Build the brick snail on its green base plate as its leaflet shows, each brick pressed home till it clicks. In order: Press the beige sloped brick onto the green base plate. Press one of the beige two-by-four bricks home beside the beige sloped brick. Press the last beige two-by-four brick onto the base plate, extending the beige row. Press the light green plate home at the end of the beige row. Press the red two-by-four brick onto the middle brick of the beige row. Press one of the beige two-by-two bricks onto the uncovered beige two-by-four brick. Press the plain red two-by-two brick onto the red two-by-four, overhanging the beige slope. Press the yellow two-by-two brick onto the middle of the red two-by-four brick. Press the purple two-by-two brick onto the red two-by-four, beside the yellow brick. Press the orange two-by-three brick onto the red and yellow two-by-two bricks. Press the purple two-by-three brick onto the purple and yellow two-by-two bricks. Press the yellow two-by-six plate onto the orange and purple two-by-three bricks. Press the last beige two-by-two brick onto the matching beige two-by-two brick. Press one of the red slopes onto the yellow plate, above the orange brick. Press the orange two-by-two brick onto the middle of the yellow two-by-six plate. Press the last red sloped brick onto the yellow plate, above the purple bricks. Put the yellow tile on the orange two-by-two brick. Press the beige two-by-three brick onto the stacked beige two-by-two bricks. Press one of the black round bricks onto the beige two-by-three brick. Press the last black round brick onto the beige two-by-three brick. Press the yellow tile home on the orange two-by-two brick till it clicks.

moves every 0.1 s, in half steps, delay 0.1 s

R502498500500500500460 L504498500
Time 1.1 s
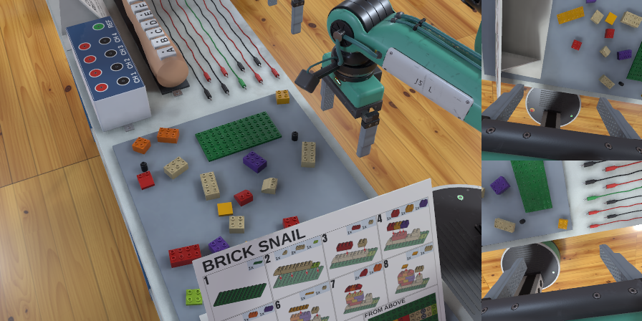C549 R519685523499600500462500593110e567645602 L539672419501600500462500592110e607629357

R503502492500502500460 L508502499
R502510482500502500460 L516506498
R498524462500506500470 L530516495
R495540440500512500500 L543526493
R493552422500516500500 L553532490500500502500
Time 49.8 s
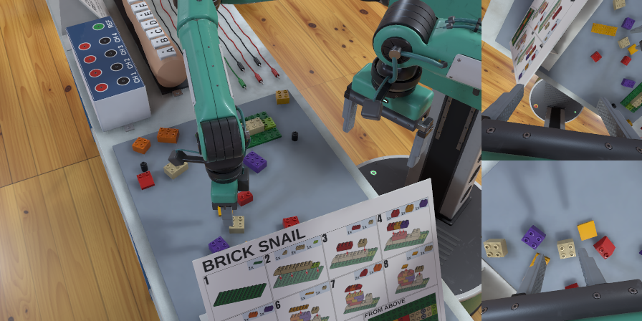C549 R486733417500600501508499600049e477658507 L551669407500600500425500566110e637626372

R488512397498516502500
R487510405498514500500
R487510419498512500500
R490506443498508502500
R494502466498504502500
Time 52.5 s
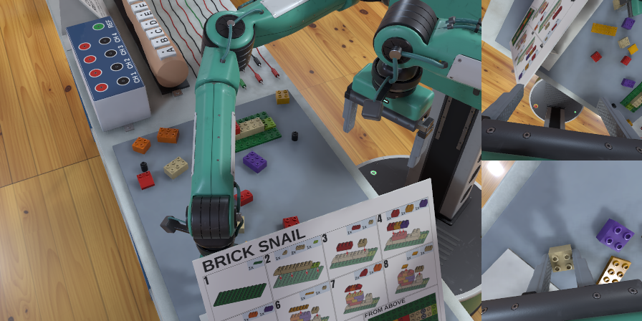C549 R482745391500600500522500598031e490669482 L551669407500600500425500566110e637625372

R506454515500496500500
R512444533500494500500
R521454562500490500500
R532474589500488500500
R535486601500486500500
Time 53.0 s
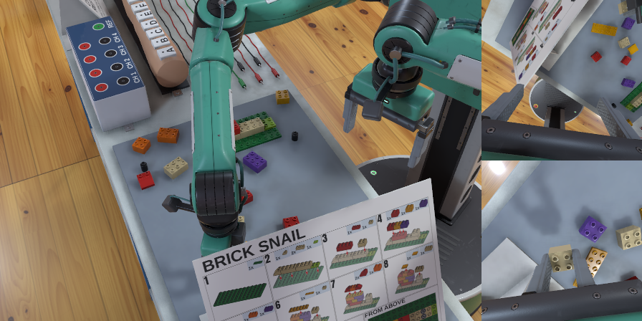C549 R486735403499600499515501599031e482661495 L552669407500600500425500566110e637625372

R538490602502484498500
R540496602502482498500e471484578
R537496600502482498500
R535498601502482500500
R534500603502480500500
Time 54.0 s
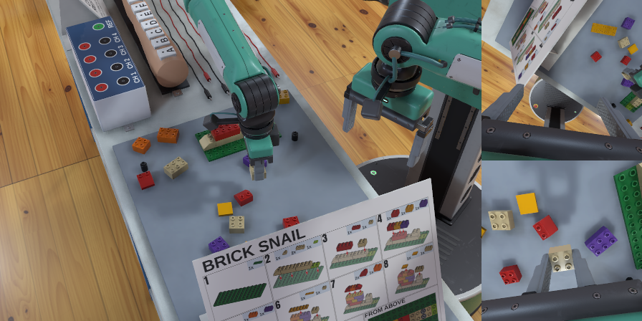C549 R503735459500600499479501598031e471656544 L551670407500600500425500566110e637626372

R508504606502482500500
R502506606502482500500
R498506605502484500500
R495506595500488500500
R493506581500490500500
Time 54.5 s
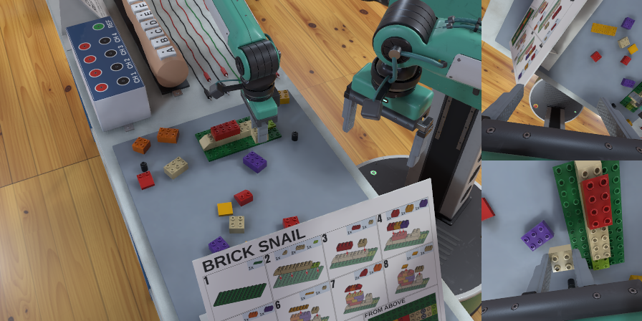C549 R503736485500600499466501594031e476662575 L551669407500600500425500566110e637626372

R495504559502494500500
R496502535
R500500514500498500500
R502500504500498500500
hold
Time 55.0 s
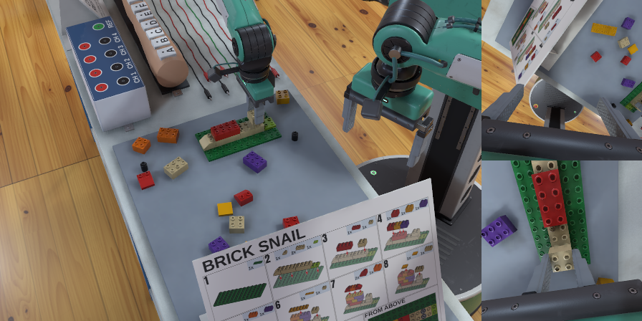C549 R502738496500600499461501592031e481664586 L551669407500600500425500566110e637626372

R502498500
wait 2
R502500502
R500502502
R500506500
R502508500
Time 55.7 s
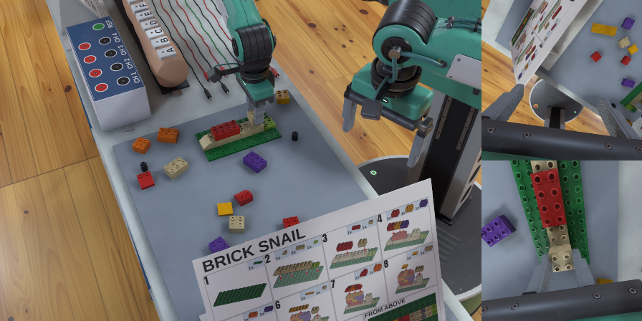C549 R501738497500600500461500592031e481665586 L551669407500600500425500566110e637626372

R504508500
R502506500
R502508500
R502510502
R502514502
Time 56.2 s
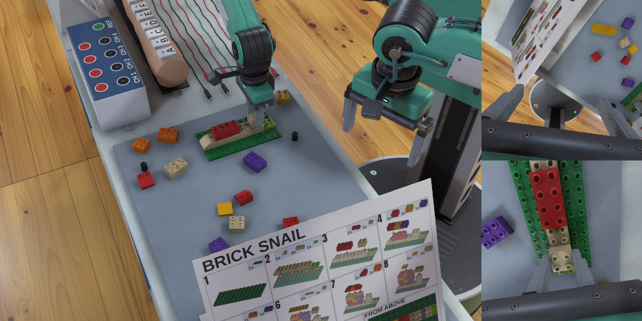C549 R501741496500600499461501592031e480665585 L552669407500600500425500566110e637626372

R502514502
R502512502
hold
hold
R502506502 L503502490
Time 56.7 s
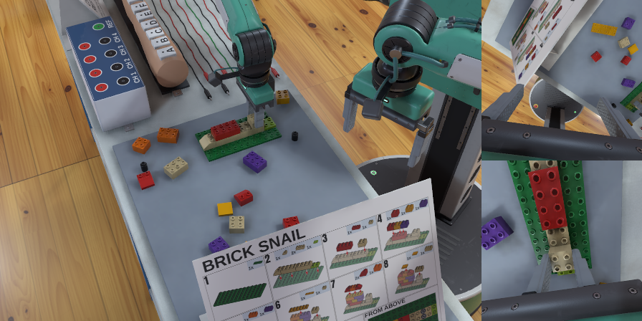C549 R501741496500600500461500592031e480665585 L552669407500600500425500566110e637626372

R502498500500500500518e498492498 L505508477
L509516457
R502496500 L515524436
R504484502 L519530419
R504470498 L518534413
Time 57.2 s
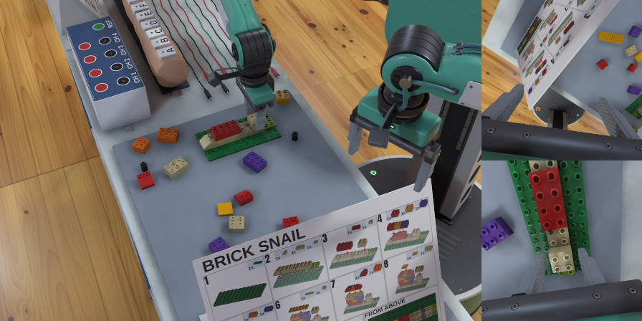C549 R502739496500600500461500592049e480664585 L554676390500600500425500566110e643631368

R506458483500502500500 L517532418
R512454464500504500500 L516528428e523520489
R519468433500506500500 L512520448
R526488409500506500500e462468379 L509512469
R529500398500506500500e467470367
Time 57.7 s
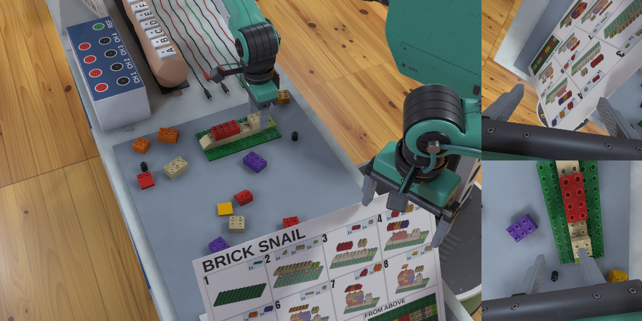C549 R505731482500600500465500594049e475658569 L557682376500600500425500566110e649637365

R529504398500508500500e477480370
R529504400500510500500e487488371 L502498502
R529506400500508500500e494492378
R529506398498508500500
R529508398498508500500
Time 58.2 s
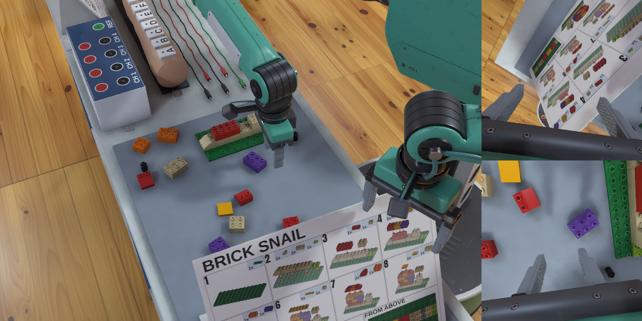C549 R513733451500600500473500596049e471655534 L557682375500600500425500566110e649637365

R527508398498508500500 L502498502
R527508400498508500500
R526508409498506500500e525506405
R521508419500504500500e527504416
R516506442500504500500
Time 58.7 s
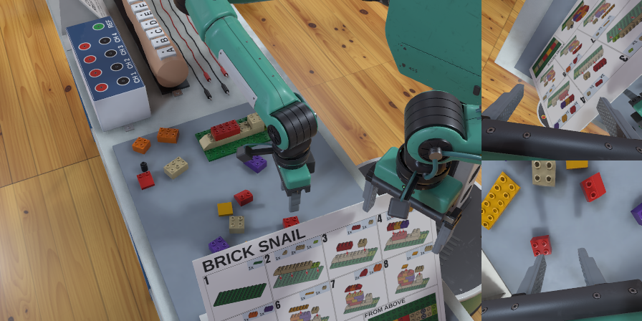C549 R520736426500600501479499598049e477656507 L557682375500600500425500566110e649637365

R510502467
R503498488
R500498498
R500498502498500502500
hold
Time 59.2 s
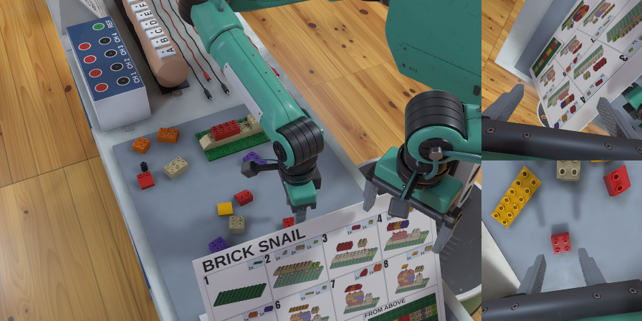C549 R520736423500600500480500598049e479657502 L557682376500600500425500566110e649637365

hold
hold
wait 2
R498500504
hold
R500498502
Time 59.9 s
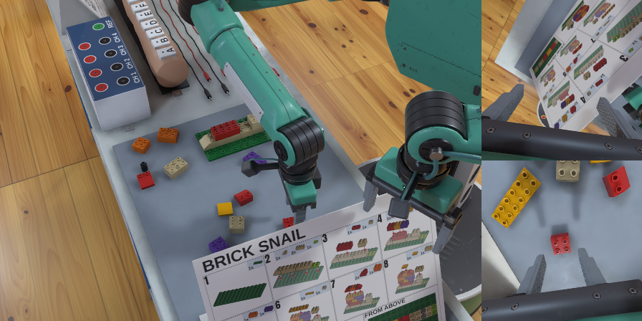C549 R520736423499600500480500598049e479657503 L557682375500600500425500566110e649637365

hold
hold
R502504502
R500510502
R500520502
R500530502
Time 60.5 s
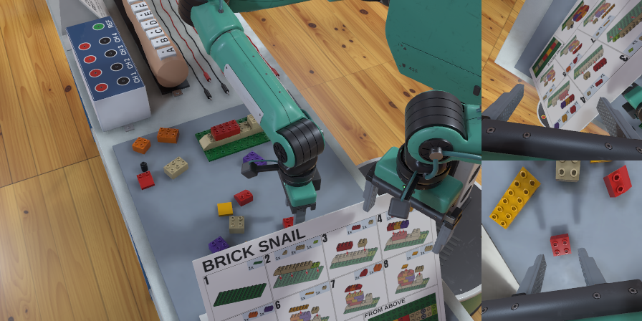C549 R520740423499600500480500598049e479658502 L557682375500600500425500566110e649637365

R500534502
R500532500
R500524502
R500514502
R500506502
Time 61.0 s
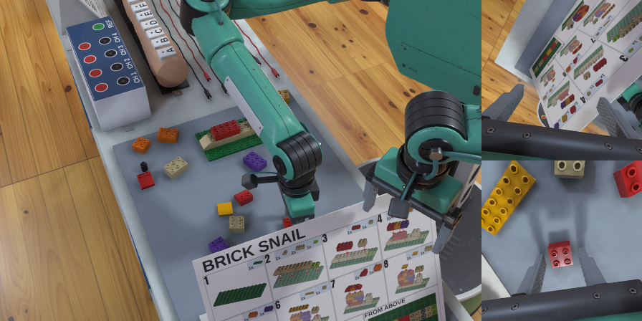C549 R520747423499600500480500598049e479662501 L557682375500600500425500566110e649637365

hold
hold
R500498502500500498460
R500498502500500498460
R500498502500500500463
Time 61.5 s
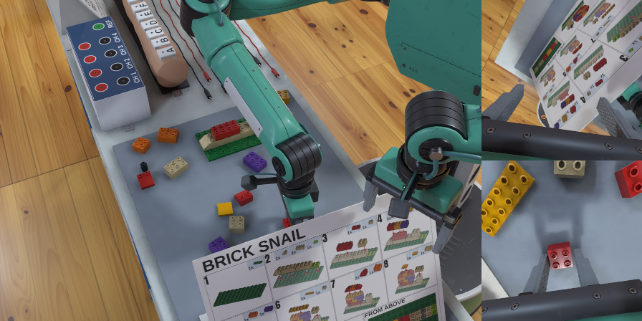C549 R520747423500600500480500598031e479663502 L557682375500600500425500566110e649637365

hold
R502496500
R502484500
R500468502
R495446511
R486430522500496500500
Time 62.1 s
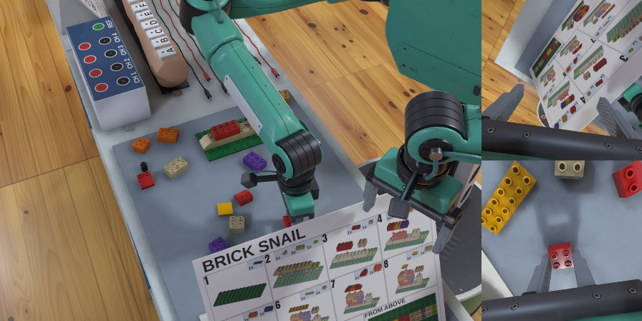C549 R520742423500600500480500598031e478659503 L557682375500600500425500566110e649637365

R467440550500494500500e482464558
R448462578500494500500
R440478591500492500500
R438486594500492500500
R438492594502492500500
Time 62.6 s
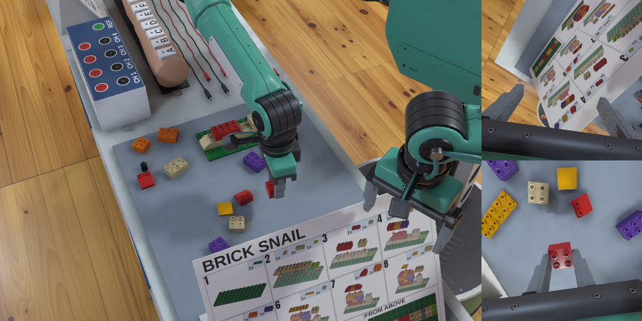C549 R508730441500600499474501596031e472654528 L557682376500600500425500566110e649637365

R438494592502492500500e492504606
R438496592500492500500e498506609
R438496594500492500500e504510610
R438498594502492502500e510514608
R440502589502492502500e515516601
